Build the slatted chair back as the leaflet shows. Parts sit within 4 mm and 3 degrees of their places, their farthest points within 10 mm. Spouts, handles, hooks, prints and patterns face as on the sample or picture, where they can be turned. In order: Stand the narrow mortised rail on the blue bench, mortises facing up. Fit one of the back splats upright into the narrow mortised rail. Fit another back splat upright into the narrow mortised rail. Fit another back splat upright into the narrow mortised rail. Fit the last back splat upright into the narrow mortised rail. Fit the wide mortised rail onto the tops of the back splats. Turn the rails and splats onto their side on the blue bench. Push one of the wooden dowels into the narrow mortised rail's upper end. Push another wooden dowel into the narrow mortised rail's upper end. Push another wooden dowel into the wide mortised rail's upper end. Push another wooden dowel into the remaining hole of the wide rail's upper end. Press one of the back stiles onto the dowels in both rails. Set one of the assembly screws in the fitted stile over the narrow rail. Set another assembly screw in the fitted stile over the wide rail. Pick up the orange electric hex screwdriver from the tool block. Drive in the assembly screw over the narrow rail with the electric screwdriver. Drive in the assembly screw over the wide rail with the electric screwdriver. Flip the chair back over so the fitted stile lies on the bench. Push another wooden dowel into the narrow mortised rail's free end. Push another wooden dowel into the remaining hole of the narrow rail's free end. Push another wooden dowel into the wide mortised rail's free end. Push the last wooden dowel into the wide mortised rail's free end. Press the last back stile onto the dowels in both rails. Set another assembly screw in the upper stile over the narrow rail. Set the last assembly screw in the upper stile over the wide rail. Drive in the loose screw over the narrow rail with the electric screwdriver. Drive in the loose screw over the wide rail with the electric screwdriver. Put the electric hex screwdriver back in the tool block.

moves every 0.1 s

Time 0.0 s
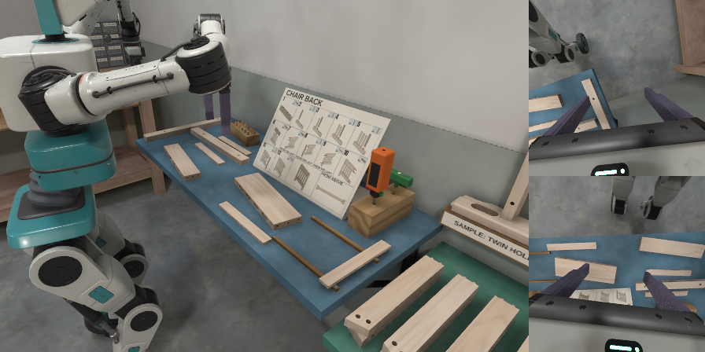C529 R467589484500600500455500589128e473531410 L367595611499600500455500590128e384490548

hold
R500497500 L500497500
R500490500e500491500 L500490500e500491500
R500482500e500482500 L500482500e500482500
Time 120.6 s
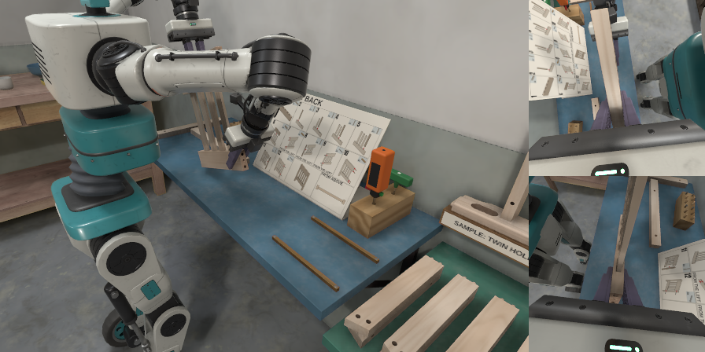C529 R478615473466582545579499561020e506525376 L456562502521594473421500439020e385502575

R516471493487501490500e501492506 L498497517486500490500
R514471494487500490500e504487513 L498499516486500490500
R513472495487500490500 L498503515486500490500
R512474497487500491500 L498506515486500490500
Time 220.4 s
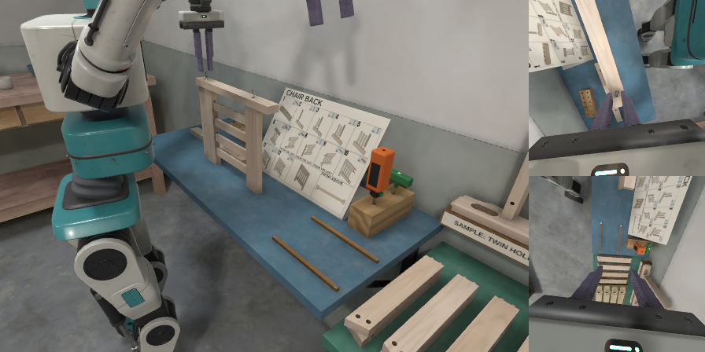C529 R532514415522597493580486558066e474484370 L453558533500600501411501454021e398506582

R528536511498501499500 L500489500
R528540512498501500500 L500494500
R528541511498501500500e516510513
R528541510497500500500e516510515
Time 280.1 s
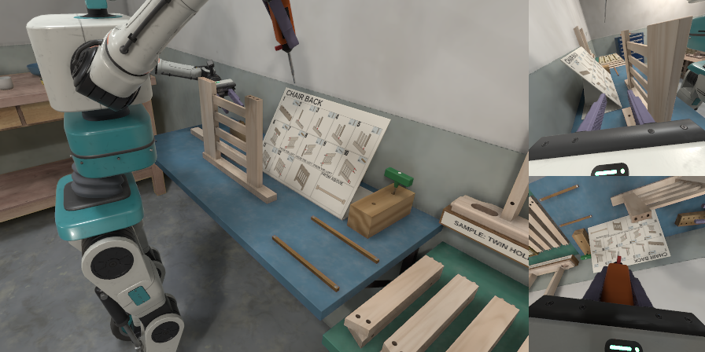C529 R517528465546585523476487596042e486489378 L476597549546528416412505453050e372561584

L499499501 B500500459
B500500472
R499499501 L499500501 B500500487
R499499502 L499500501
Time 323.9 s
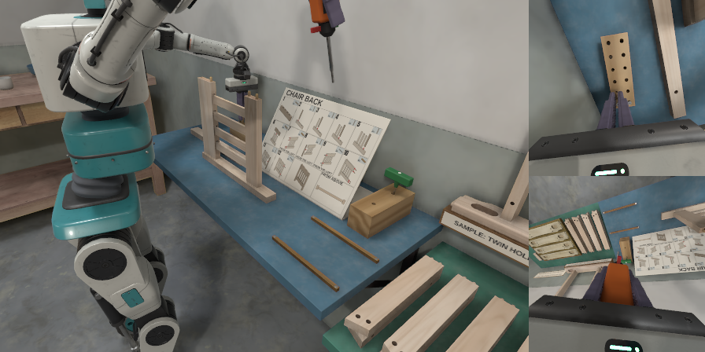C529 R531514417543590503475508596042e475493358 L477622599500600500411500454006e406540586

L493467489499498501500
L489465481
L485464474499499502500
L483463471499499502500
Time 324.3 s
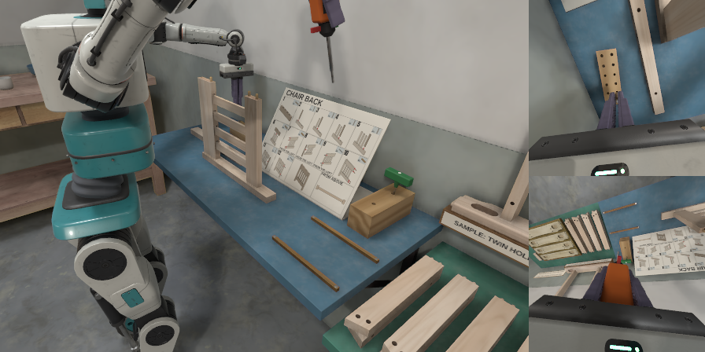C529 R531514418543590503475508596042e475493358 L473608591499600500412499452006e399534588

L483463470e484486503
L484463469e485486502
L484462469499501500500e488487501
L485462470e491487500
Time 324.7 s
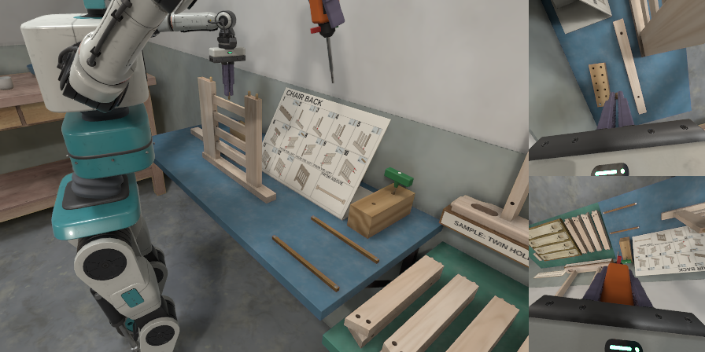C529 R532514417542590503475508596042e475493358 L466589576500600499412499452006e392528589

L486462470500502500500
L485462470500502499500
L485461470500502499500
L486462470
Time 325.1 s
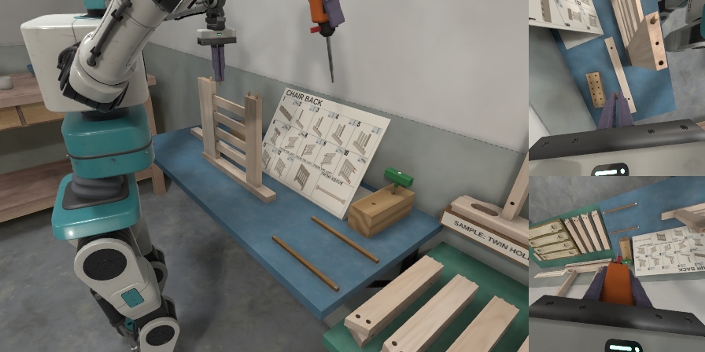C529 R531514418543590503475508596042e475493358 L459572563501600500411501455006e390523588

L486463469500501500500
L484466467
L482469466
L482476467499499501500
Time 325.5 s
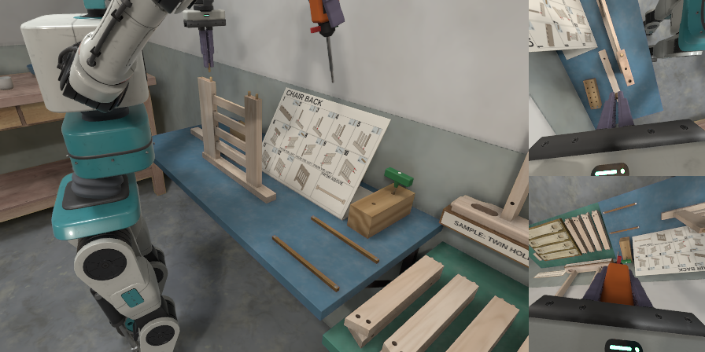C529 R531514417543590503475508596042e475493358 L452557549502600501411502455006e391516587

L483484470499499502500e504485495
L488497480499499502500e502491497
L494506489
L498507496
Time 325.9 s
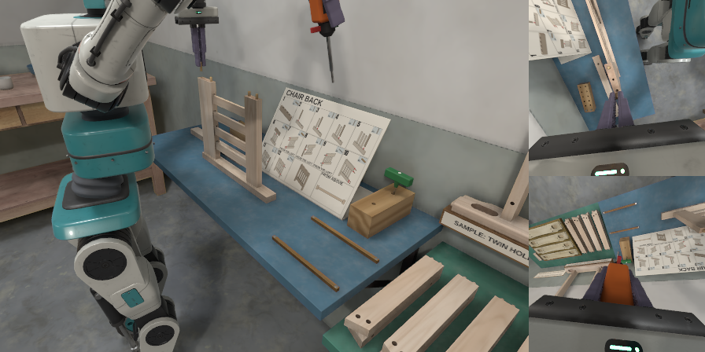C529 R531514417543590503475508596042e475493358 L448557541500600500411500454006e392513585

L499503499
hold
hold
hold
L500504500
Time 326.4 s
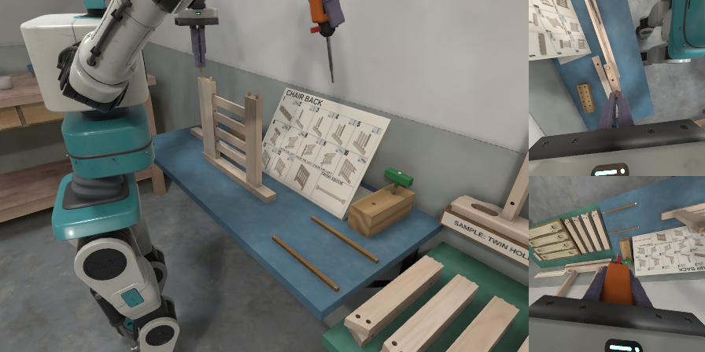C529 R531514417543590503475508596042e475493358 L448557541500600500411500454006e392513586

L500507500
L500508500
L500508500
L500507500
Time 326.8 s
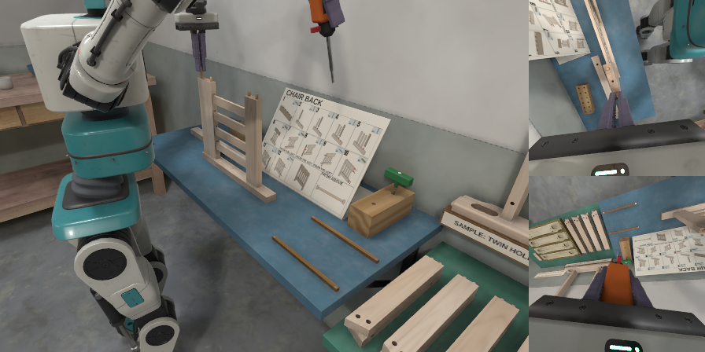C529 R531514418543590503475508596042e475493358 L448561541500600500411500454006e392515586

L500505500
L500505500
L500505500
L500504500
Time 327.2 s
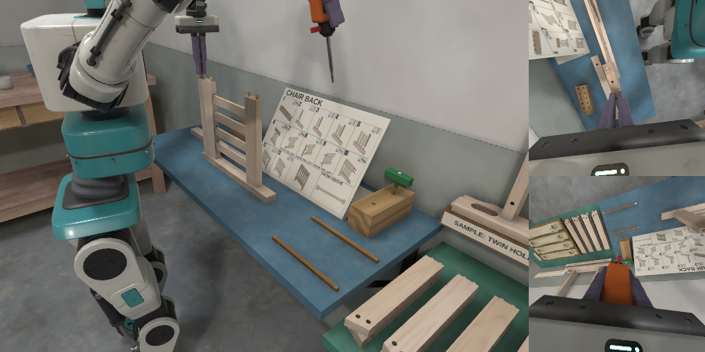C529 R531514418543590503475508596042e475493358 L448563541500600500411500454006e392515586

L500502500
hold
hold
L500504500
L500507500
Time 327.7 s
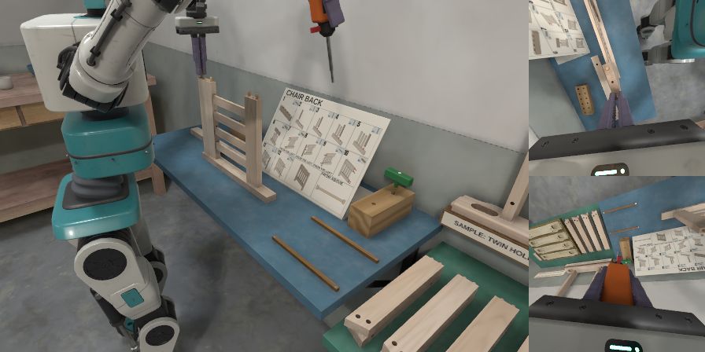C529 R531514417543590503475508596042e475493358 L448563541500600500411500454006e392516587

L500508500
L499507500
L500504500
L500500501500500501511
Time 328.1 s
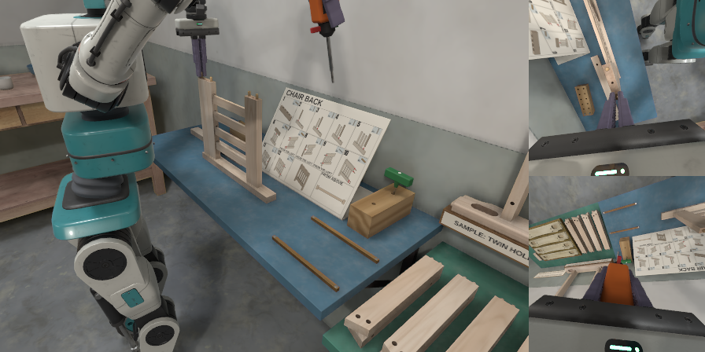C529 R531514417543590503475508596042e475493358 L448564541500600500411500454006e391516587

hold
hold
hold
hold
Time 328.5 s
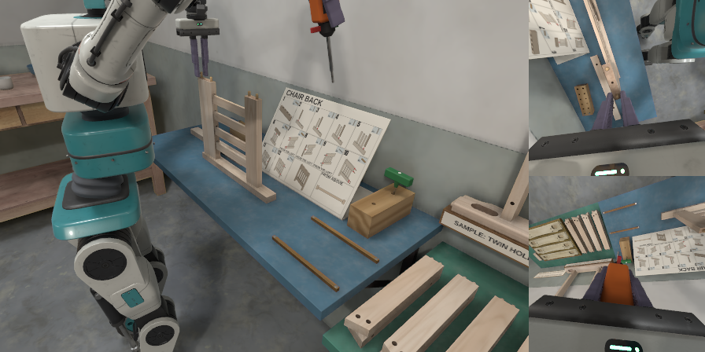C529 R531514417543590503475508596042e475493358 L448564541500600500411500454017e392516587

hold
L500498500
L500492499
L500487499
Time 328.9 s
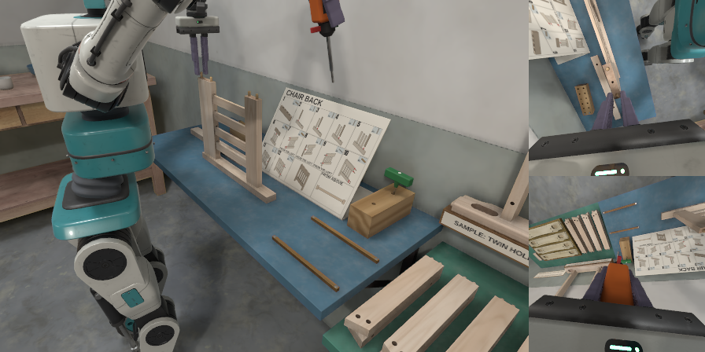C529 R531514418543590503475508596042e475493358 L448562541500600500411500454017e392516586

L499487499
L500491500
L500496500
hold
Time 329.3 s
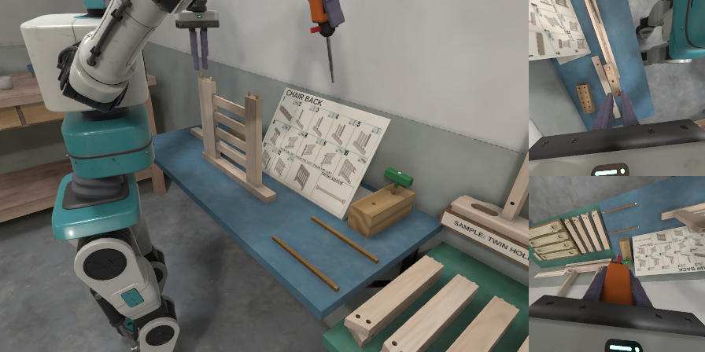C529 R531514417543590503475508596042e475493358 L448559540500600500411500454017e393514586

hold
L499500500500500500483
hold
L500500501
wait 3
